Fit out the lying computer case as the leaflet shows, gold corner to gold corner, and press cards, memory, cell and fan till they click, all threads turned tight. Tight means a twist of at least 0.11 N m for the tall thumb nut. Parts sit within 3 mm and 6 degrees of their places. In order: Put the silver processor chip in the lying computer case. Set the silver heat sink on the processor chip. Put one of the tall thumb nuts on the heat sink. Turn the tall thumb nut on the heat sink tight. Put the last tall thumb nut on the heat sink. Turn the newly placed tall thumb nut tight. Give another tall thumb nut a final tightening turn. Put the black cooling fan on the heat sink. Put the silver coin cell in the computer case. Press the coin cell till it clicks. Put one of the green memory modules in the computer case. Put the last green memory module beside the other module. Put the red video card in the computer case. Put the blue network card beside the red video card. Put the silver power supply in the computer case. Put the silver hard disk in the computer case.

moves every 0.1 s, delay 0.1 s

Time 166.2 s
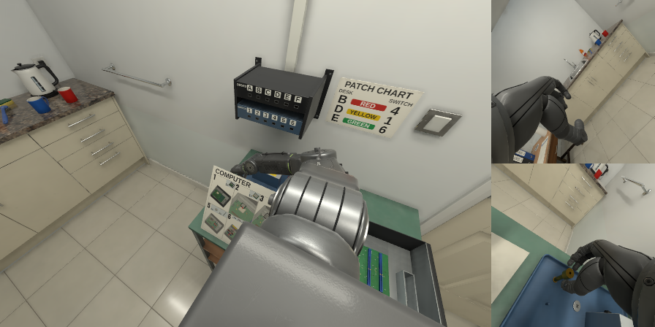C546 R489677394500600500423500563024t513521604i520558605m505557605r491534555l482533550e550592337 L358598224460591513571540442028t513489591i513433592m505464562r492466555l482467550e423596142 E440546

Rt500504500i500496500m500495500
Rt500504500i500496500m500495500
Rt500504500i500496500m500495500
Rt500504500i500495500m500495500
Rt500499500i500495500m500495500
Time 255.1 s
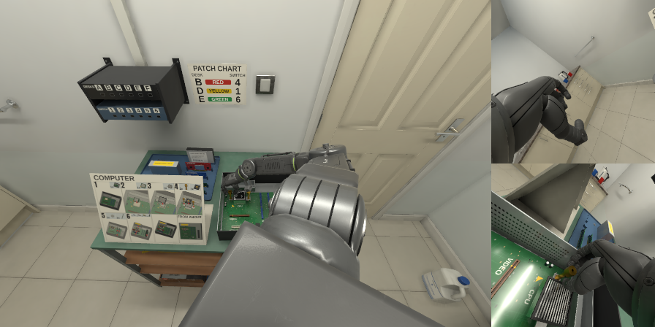C546 R481672373498600499401499513021t512523604i520556605m505556606r492534553l482534547e556588336 L358598224460591514571540442028t513489591i513433592m505464562r492466555l482467550e423596142 E440546

hold
hold
R501500499500501500500t500501500i500498500m500496499r500500501
R501499499500503500500t500504500i500496500m500494499
R501499499500503500500m500495500
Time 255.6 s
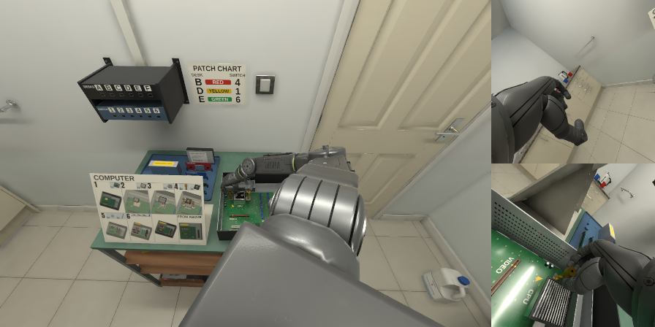C546 R481672373498600499401498513017t513524604i520554605m505553605r491534556l482533550e556588336 L358598224460591514571540442028t513489591i513433592m505464562r492466555l482467550e423596142 E440546

R501499499500505500500i500496500m500498500
R501500499500514500500t500503501i500501500m500501500
R501500498500524500500i500501500e505490503
R499499497500531500500t500504500e511510487
R497499496500538501500i500497499m500498499e514544459
